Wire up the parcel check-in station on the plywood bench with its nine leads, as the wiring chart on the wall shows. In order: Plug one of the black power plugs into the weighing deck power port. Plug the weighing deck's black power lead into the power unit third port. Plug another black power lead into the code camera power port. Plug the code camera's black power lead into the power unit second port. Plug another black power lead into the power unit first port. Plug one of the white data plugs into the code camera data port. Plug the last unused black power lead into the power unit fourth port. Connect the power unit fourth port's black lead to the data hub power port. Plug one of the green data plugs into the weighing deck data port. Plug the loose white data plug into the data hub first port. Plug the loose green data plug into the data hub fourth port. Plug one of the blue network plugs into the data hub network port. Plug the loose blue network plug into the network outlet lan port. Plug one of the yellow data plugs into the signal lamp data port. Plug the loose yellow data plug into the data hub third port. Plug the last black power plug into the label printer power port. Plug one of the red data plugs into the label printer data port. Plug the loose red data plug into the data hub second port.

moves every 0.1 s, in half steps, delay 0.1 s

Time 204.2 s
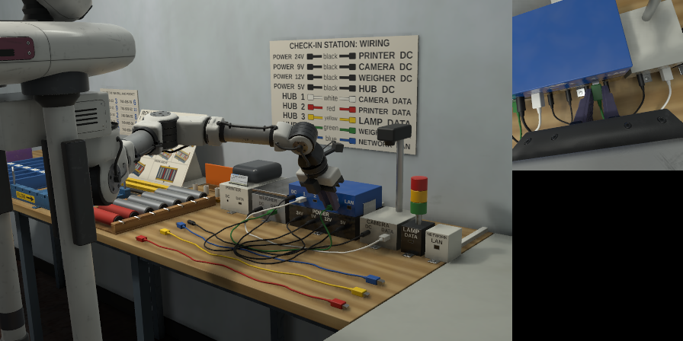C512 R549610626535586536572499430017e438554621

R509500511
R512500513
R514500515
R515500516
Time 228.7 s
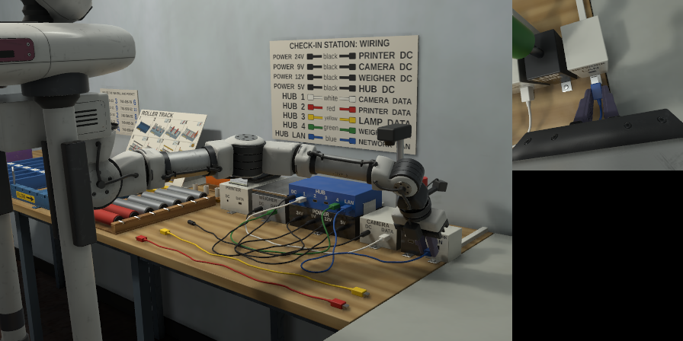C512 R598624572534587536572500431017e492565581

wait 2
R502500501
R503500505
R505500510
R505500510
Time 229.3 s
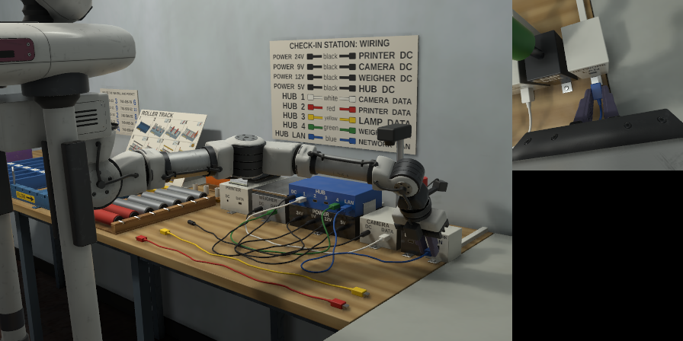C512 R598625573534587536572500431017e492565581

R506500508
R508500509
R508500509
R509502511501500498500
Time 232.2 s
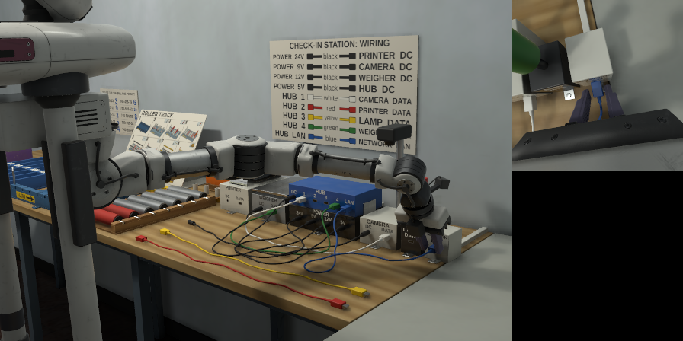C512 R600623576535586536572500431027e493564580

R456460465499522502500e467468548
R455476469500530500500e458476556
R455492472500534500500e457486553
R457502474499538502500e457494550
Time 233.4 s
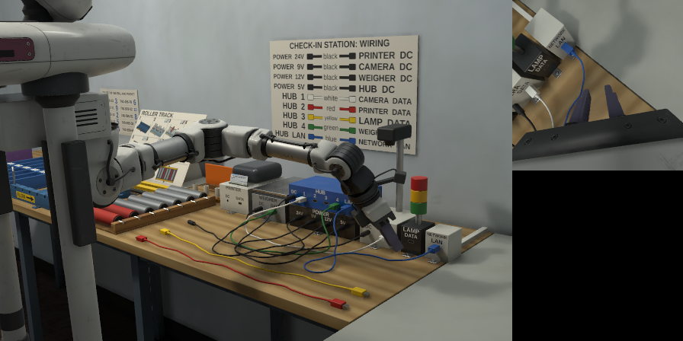C512 R574615559550586506512501401027e469558606

R457502476499538502500
R457502476500536500500e465502523
R457502474500536500500
R456502475499538502500
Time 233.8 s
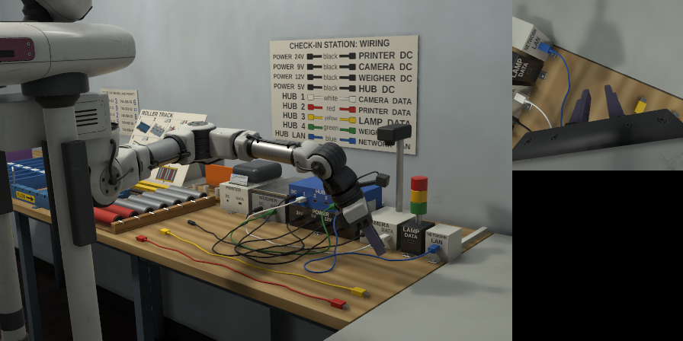C512 R566615554549587494488500401027e462560611

R456500475499538502500
R454502477499538502500
R457502474500538500500
R460506473500536500500e482510508
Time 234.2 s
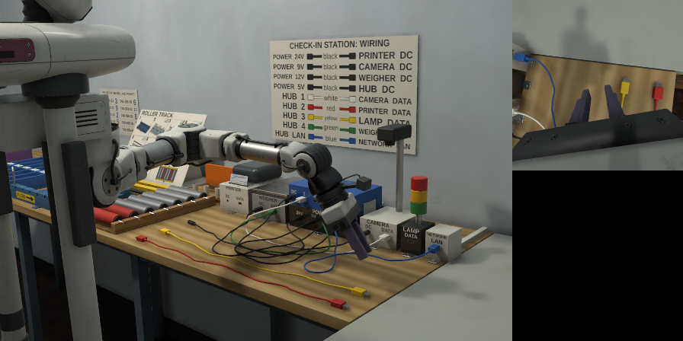C512 R555616548545587479458500409027e455562615

R464512469499536502500e492512506
R480526462499532502500e510518495
R497540455500526500500
R510542461500516500500
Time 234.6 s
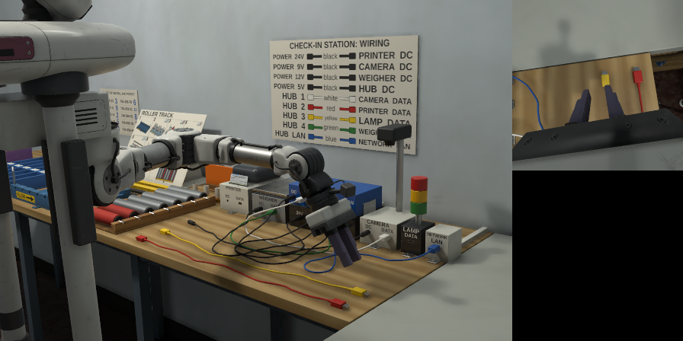C512 R548618542538587468436500423027e453565616

R518534473
R515518486
R505508494
hold
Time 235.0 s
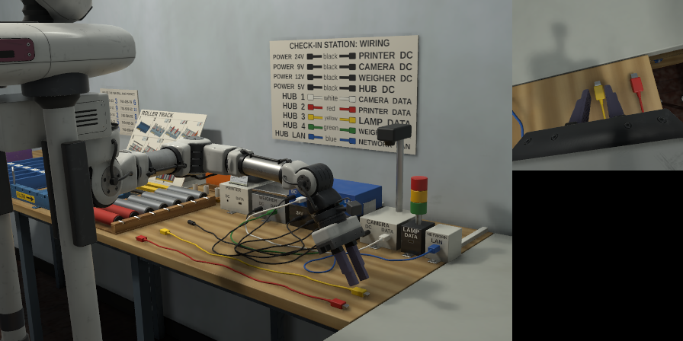C512 R551625535536587465431500428027e459570613

R500500500
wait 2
R499502502
R499506502
R497510500500498500500
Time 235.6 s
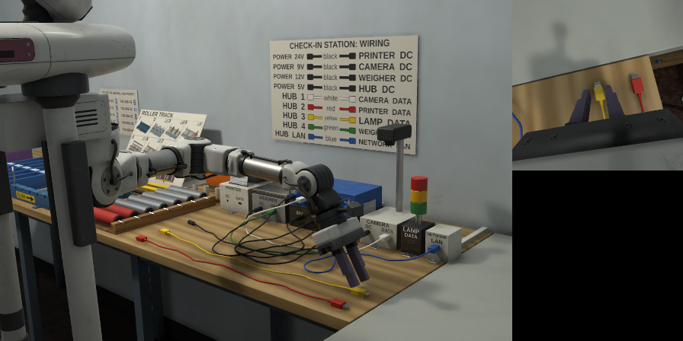C512 R551626535536587466431500428027e459570613

R497512500
R496512502500498500500
R499512502
R500512500
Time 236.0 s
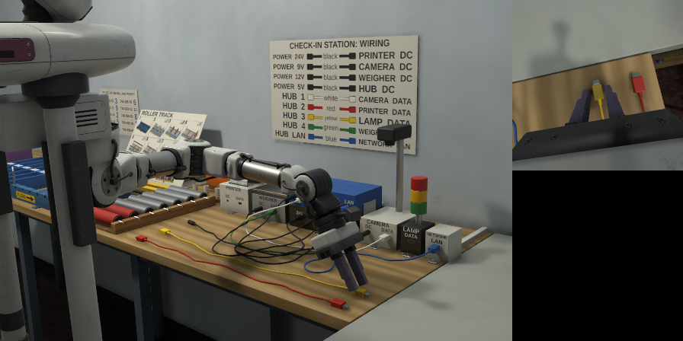C512 R550628536536587466432500427027e458571613

R500512500
R500512500
R500512500
R498512499e500500500
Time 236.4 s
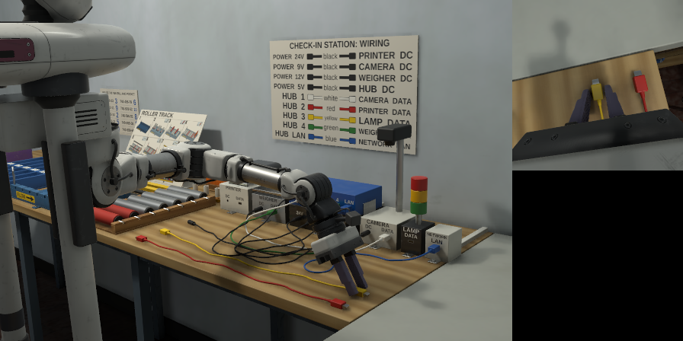C512 R550631536536587466432500427027e458573613

R500500500
hold
hold
hold
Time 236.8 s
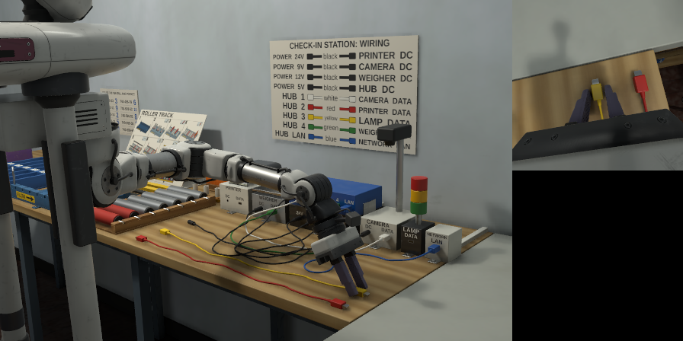C512 R550631536536587466432500427026e458572613

hold
hold
R500500500500500500473
hold
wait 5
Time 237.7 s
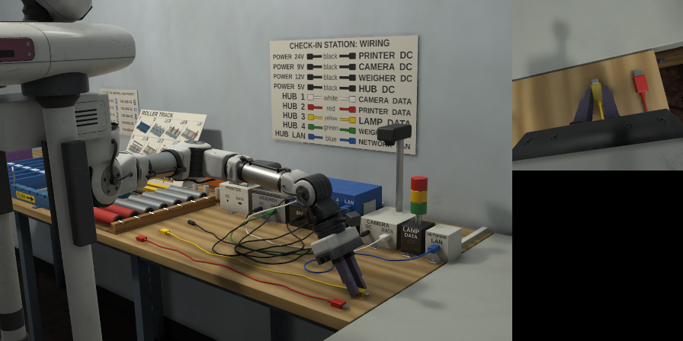C512 R550631536536587466432500427017e458572613

R499482502500498500500
R496454507500496500500
R501442517500488500500
R512450529500474500500
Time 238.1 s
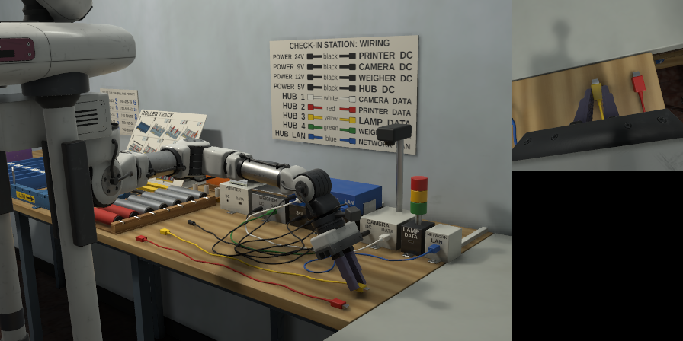C512 R550626536537587467433500426017e458570614

R523470535500464500500
R526486538500460500500
R527496536500460500500
R527502536501460498500e510488495
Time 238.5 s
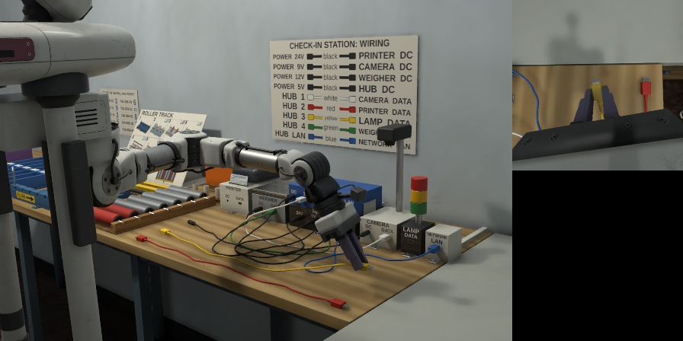C512 R553619543543587476452500412017e457566614

R527504536501460498500e510486495
R527504536500460500500e515492492
R527502536500460500500e515496492
R527502533501460498500e516492490
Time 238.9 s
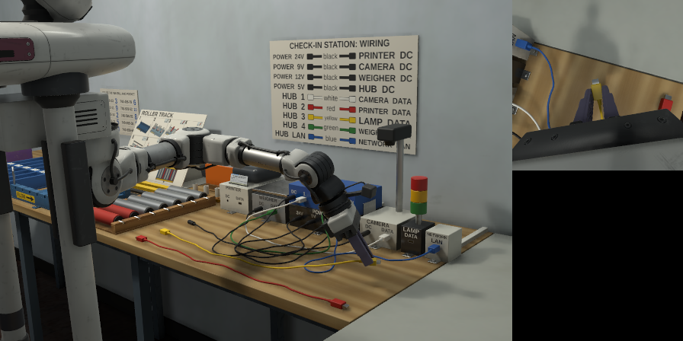C512 R559620551549587490479500402017e459564613

R525504535501462498500
R525502535500462500500
R527500536500460500500
R525504535500460500500
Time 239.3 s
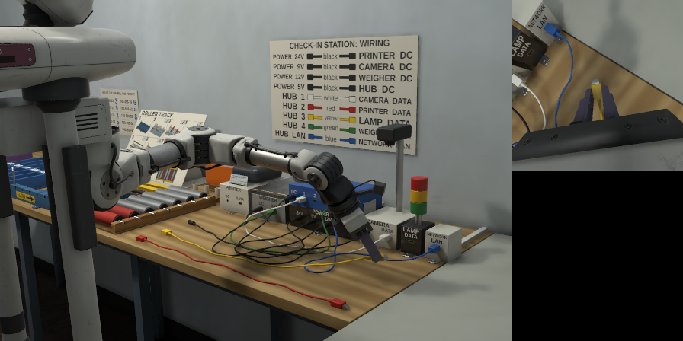C512 R565620558550587504508500400017e463563611

R524504536501460498500e526494482
R524504536501460498500e527492481
R525502535500460500500
R525504535500462500500
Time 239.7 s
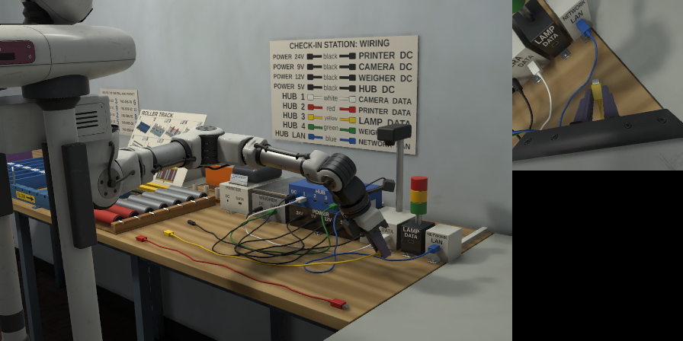C512 R570621566547586519537500407017e468562607

R527504539500462500500
R532504543501460498500
R539506547501464498500e534500469
R544508553502472501500
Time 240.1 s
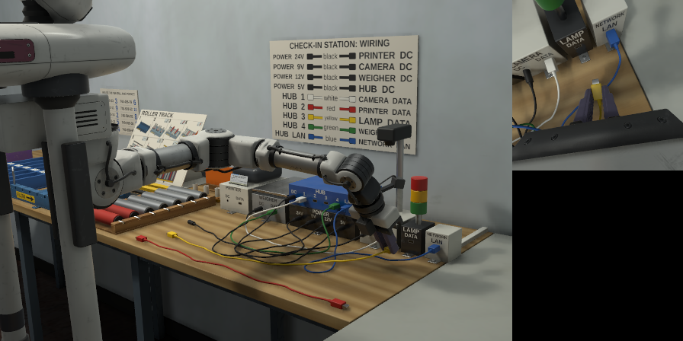C512 R576622574539587531562500421017e475564602

R542508552500482500500
R537510543
R526506528
hold
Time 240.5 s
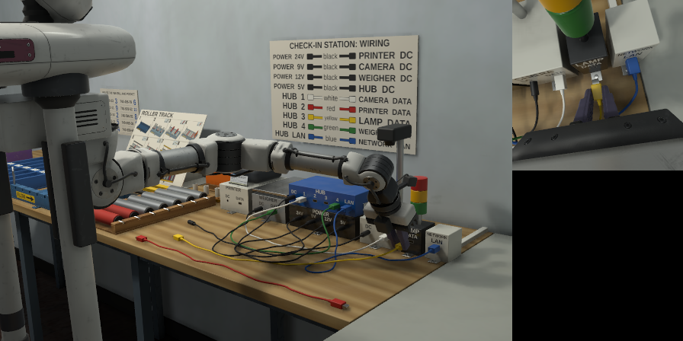C512 R584624583534587536573500431017e480566596

R503500503
hold
hold
hold
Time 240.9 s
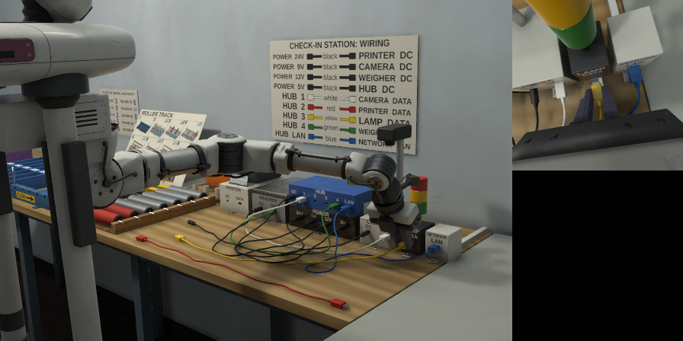C512 R586624586535587536572500431017e481566596

hold
R502500501
R506500505
R508500507
R508498509
R508498509
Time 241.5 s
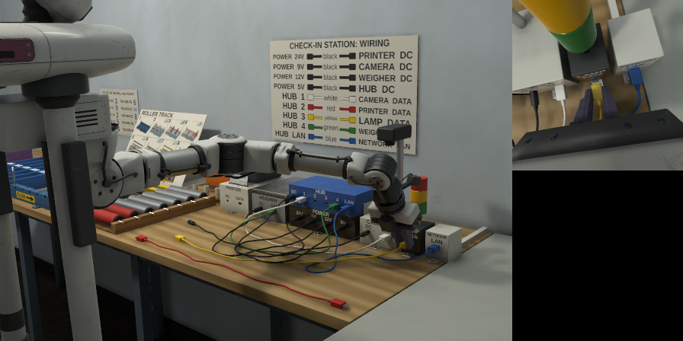C512 R587624586535587536572500431017e481566595

R508500509
R509500511
R512500513
R514500515e508492494
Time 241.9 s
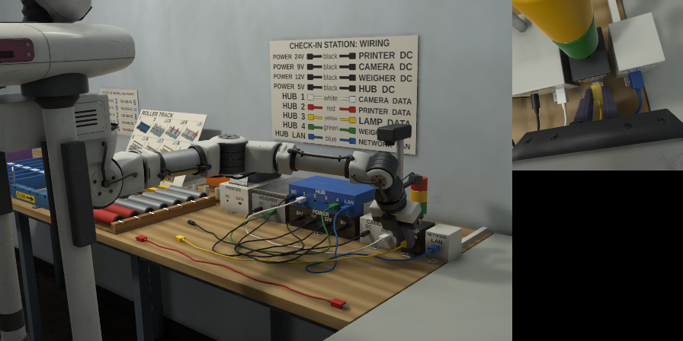C512 R588624588534587535572500431017e482567595

R515500516e505496494
R517500517e504502495
R516500519e507498495
R519500521e505498494
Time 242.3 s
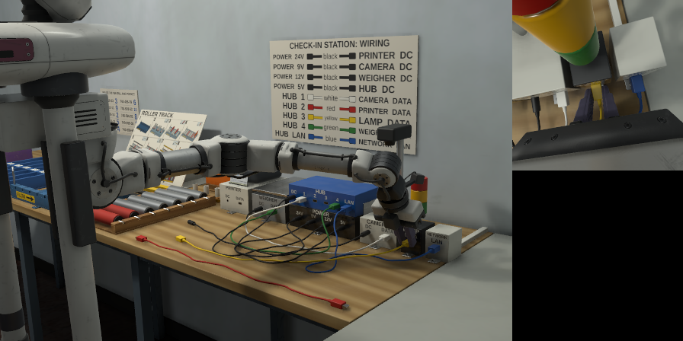C512 R589624589533588535573500431017e483566593

R502502501501500498500
R502502501503500497500
hold
hold
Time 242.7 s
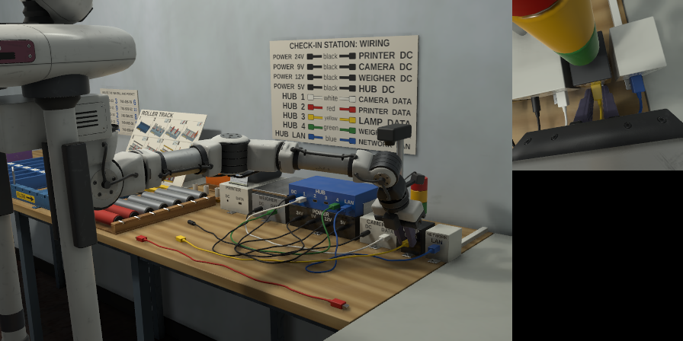C512 R589624589533588535573501431016e483566594

hold
hold
R500500500503500497500
R498500499
hold
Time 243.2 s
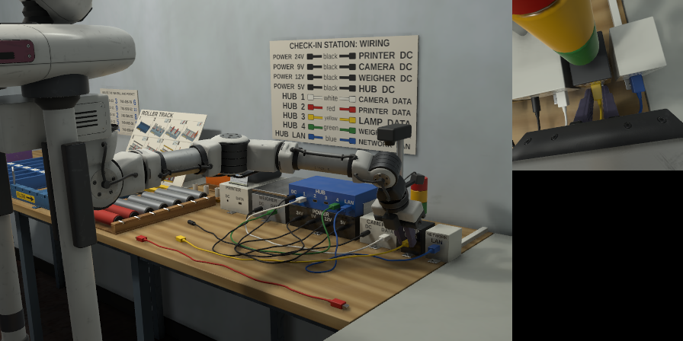C512 R589624589534587536573500431016e483566594

hold
R498500499500500500510
hold
hold
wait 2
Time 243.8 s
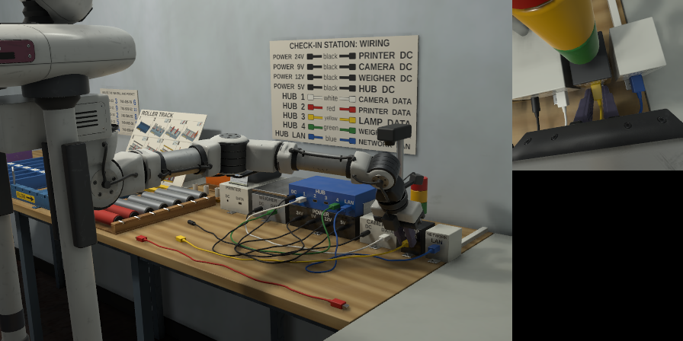C512 R589624589534587536572500431019e482566594

hold
R494488495
R485468484
R467450483500496500500
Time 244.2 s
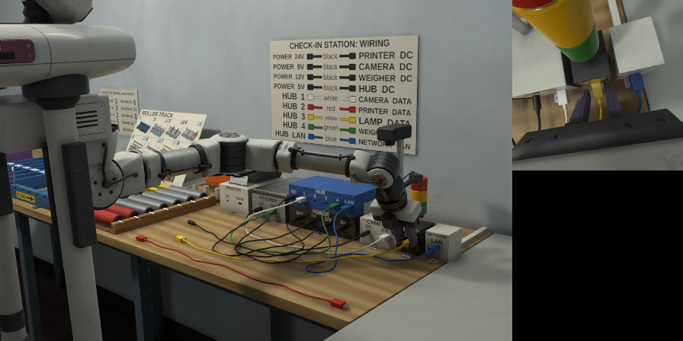C512 R589623588534587536573500431026e482565594

R445444490500490500500
R425452504500480500500e460468537
R407462523500470500500e449468544
R396472532500464500500e443474546
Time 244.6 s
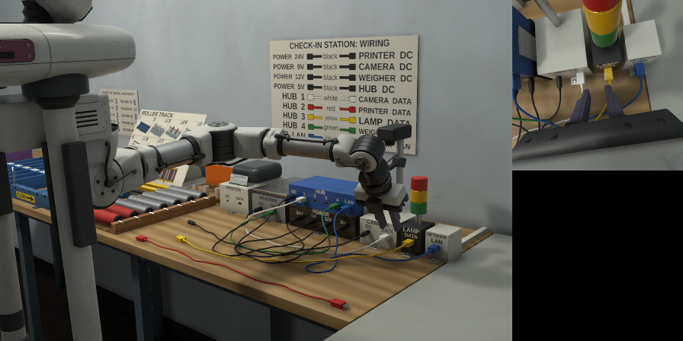C512 R576612587531586540579500439026e476559600

R392474537499462502500e438480544
R391478538499462502500e439484540
R389480537499462502500e435484539
R388486536499462502500e436486535
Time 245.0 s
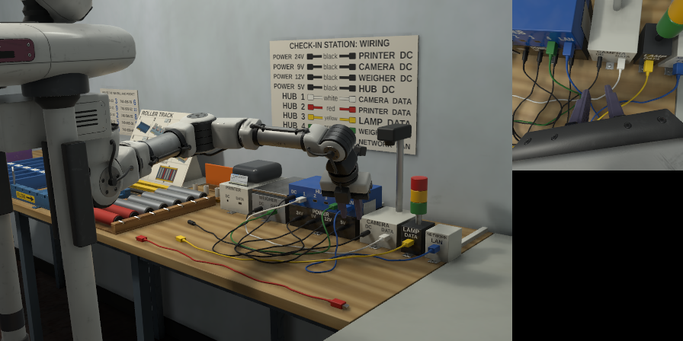C512 R553606594520586546592500461026e463555610

R387492537499460502500e433486532
R388498538500460500500e430468527
R387502537500460500500e429448518
R387508537500460503500e427446514
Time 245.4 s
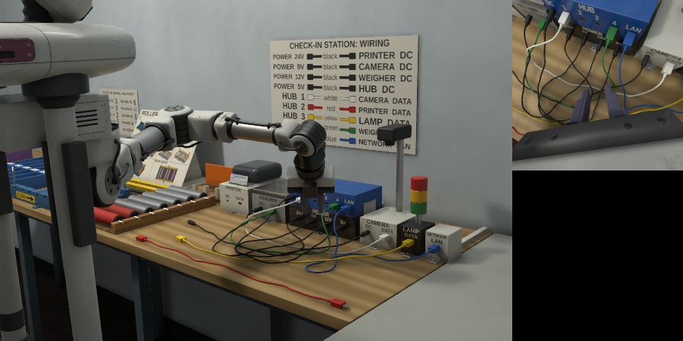C512 R530605602507586550599499488026e449550617

R388512536499462502500e425468514
R388516536499462502500e422490517
R388518533499460502500e419502518
R389518534499460502500e417504513
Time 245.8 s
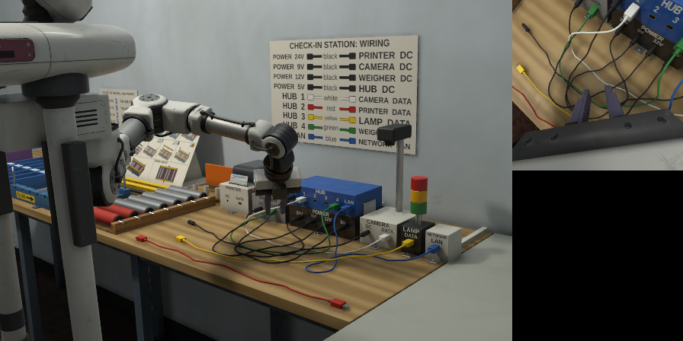C512 R506607609493586550599499516026e432543620

R389518534499462502500e415498507
R390518533500462500500e416472497
R390518533500462500500e416470491
R392516534500462500500e414484490
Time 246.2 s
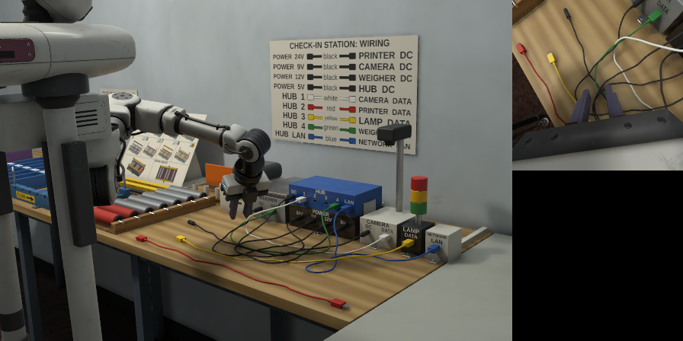C512 R483611617479587546591499542026e415542621

R390518533499464502500e410498489
R396518532499466502500e414504487
R403522533499468502500e418510485
R415530535500474500500e431510483
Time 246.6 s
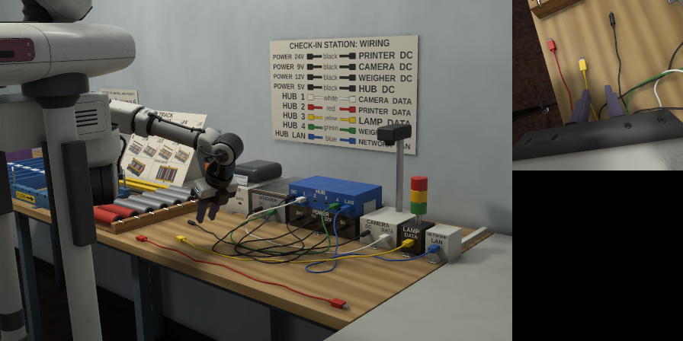C512 R461615624468587538577500564026e396540619

R430540535502484501500
R447540534502492501500
R462536528
R477526520
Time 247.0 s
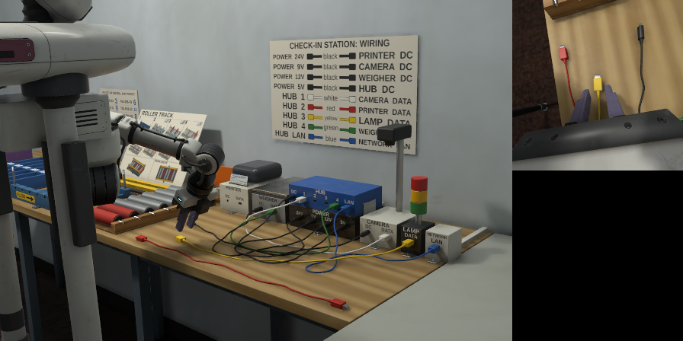C512 R447623631464587535569500572026e383543616

R491514511
hold
R500500500
hold
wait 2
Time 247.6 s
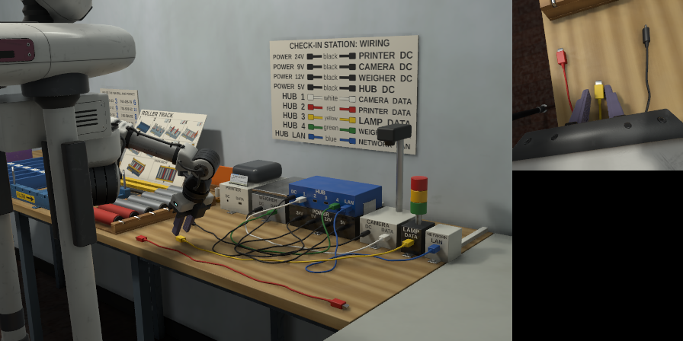C512 R445625633464586535569500572026e381545615

R500504500500506500500
R500510500500514500500
R500512500500516500500
R499512502500516500500
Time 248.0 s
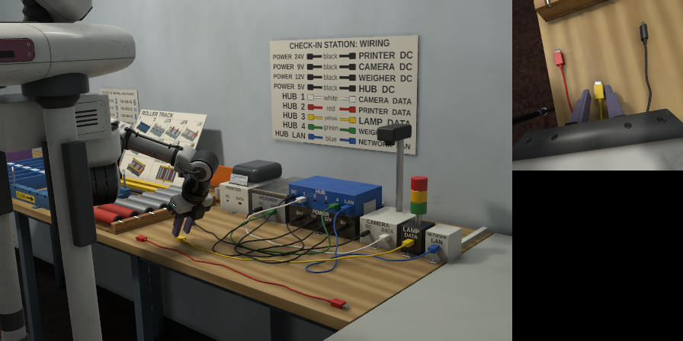C512 R445627633466586537574500568026e380545615

R500512500498516499500
R500512500e497498497
R500512500500504500500
R500510500
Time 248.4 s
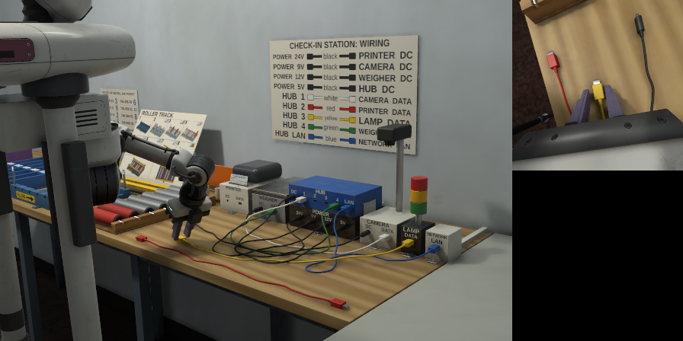C512 R445629633470587540579500561026e378546614

R500512500
R500512500
R500512500
R500500500
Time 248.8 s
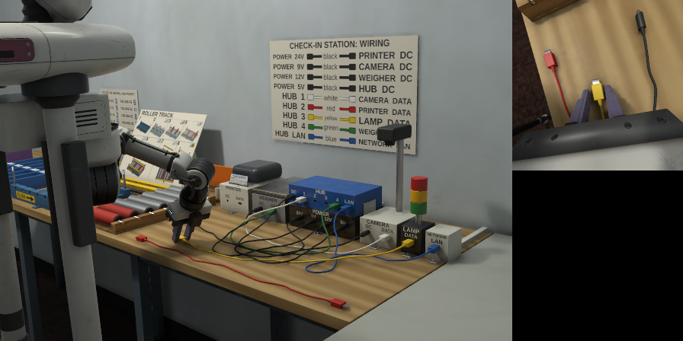C512 R445631633470586540579500561026e379546615

hold
hold
hold
hold
hold
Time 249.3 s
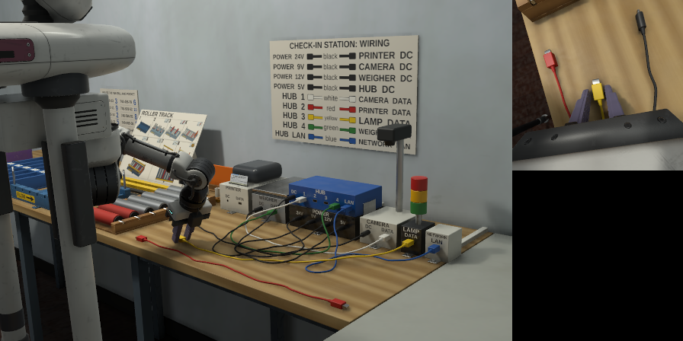C512 R445631633470587540579500561027e379547615

R500500500500500500473
hold
hold
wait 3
R501492498
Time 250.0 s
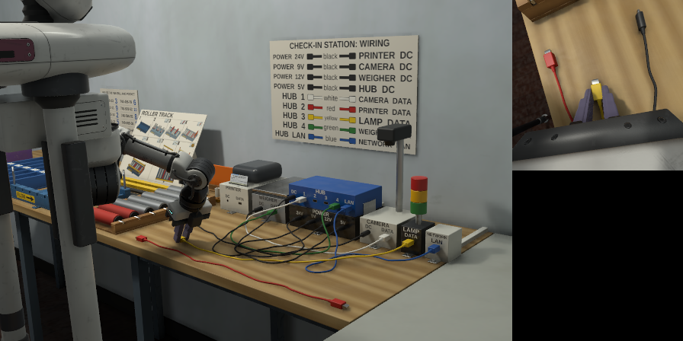C512 R445631633470587540579500561017e379547615

R505468497
R514444493500504500500
R535434490499514502500e514460496
R556438490499524502500
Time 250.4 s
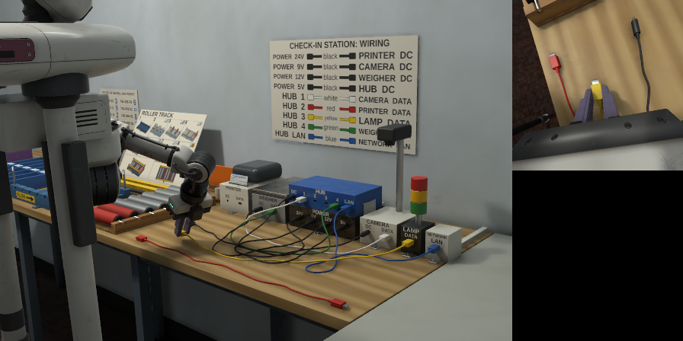C512 R446627633470587540580500561016e378544614

R573456492500532500500
R579472491500536500500
R580478492500538500500e546492513
R580478492500540500500e541490511
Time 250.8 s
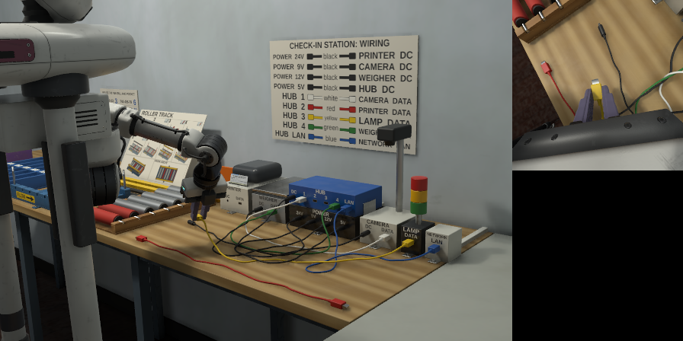C512 R460615630479587545591501541016e386539616

R580478492501540498500e540492508
R580480492501538498500e540494508
R579482491500538500500e540496508
R580484490498538499500e539496507
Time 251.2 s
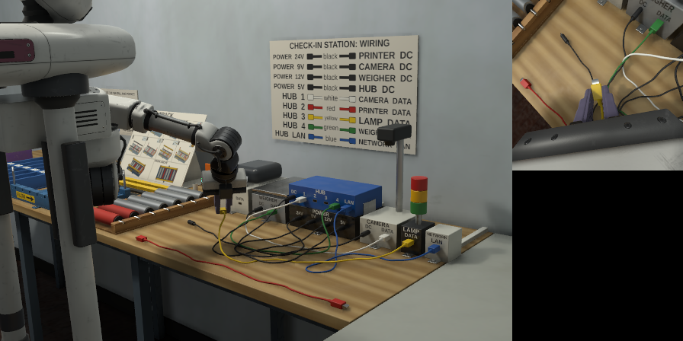C512 R475611629491586549598500517017e395537618

R580486490498538499500e539502507
R580488492500538500500e538506508
R580490492500538500500e540510508
R580492490500538500500e539508507
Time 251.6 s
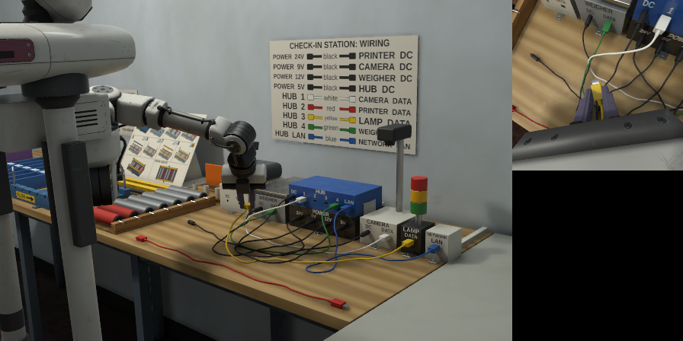C512 R494607626507587549599500486017e404537619

R580496490501538498500e537510506
R580500490501538498500e537512506
R580504490498538499500e537516506
R579508491500538500500e540518505
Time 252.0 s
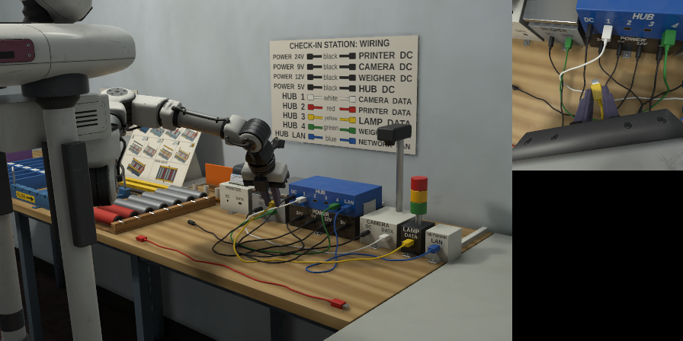C512 R511606624520587546591500459017e413539621

R580510495500538500500e543522505
R582510502500534500500e544522504
R575510520500526500500e544520501
R563510531501516498500
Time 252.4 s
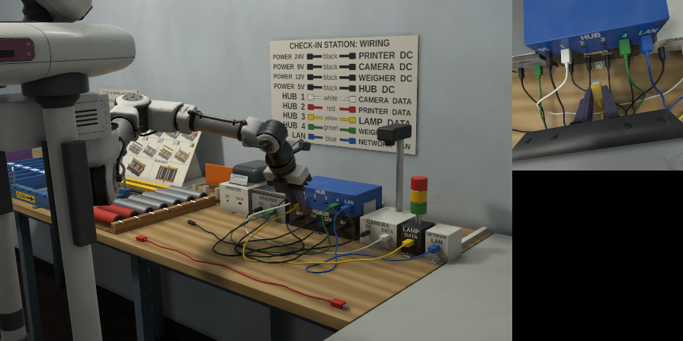C512 R528608623531587538577500436017e423543622

R547508535
R531506529
R514502517
R505500507
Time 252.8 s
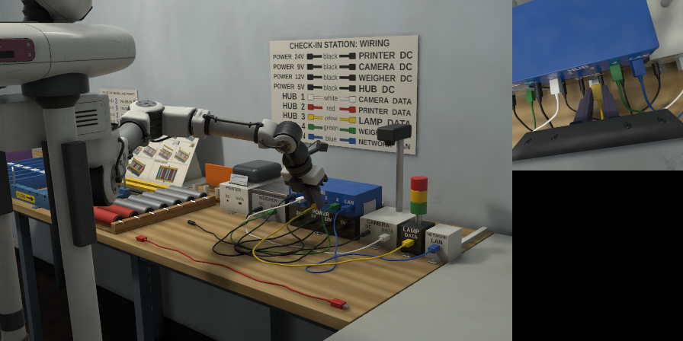C512 R539610629534587536572500431017e430547622

hold
hold
hold
R502500501
R505500504
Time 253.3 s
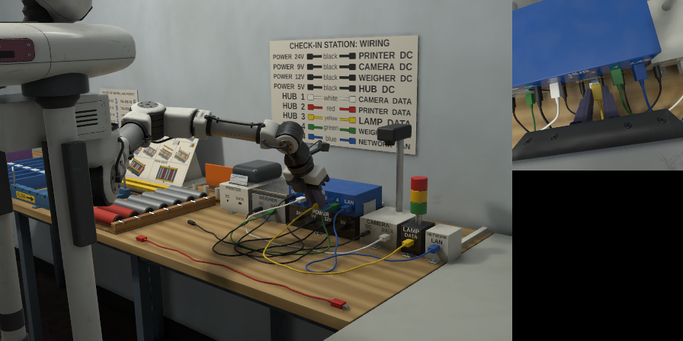C512 R540610630534587536572500431017e430548622

R508500507
R509500508
R509498508
R509498508
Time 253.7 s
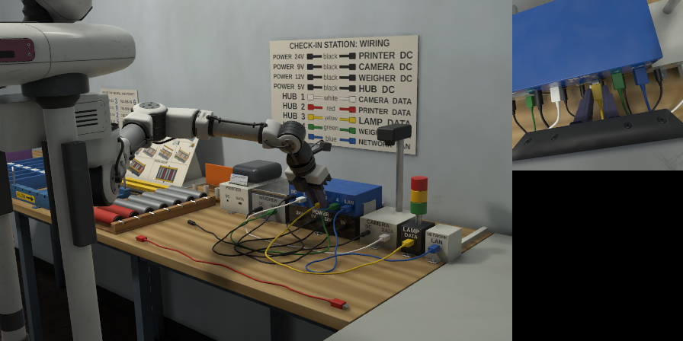C512 R541610632534587536573500431017e431548621

R508500509
R509500511
R511500512e507498498
R512500513e507496498
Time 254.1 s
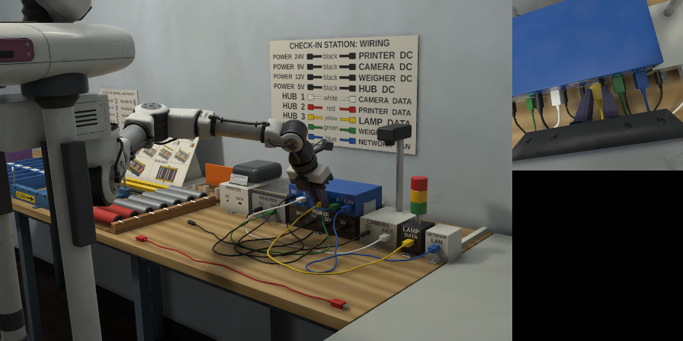C512 R542610633534587536572500431017e433549621

R514500517
R516500519
R516500519
R519500521
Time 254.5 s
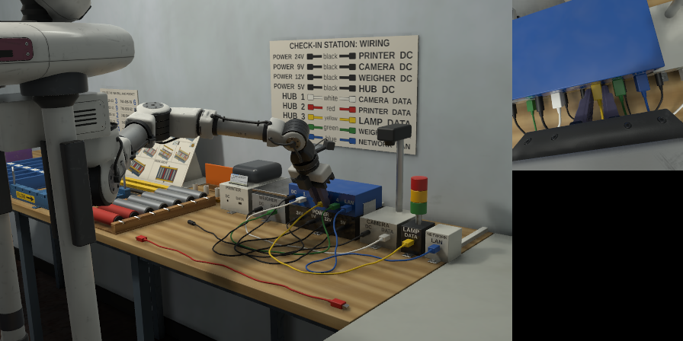C512 R543610633533588535572500431017e434549621

R502502501503500497500
hold
hold
hold
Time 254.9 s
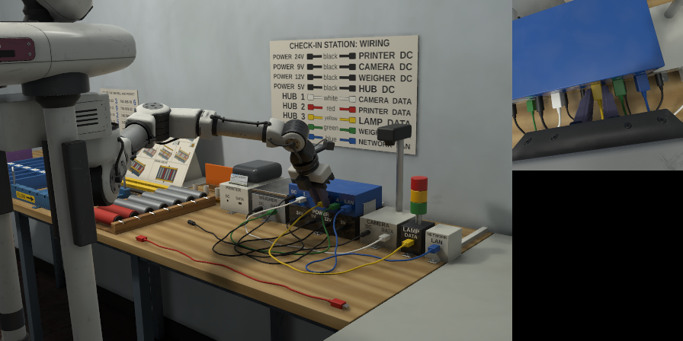C512 R543610633534587536572500431017e433549621

hold
hold
R500500500500500497500
R498500499
R498500499501500498500
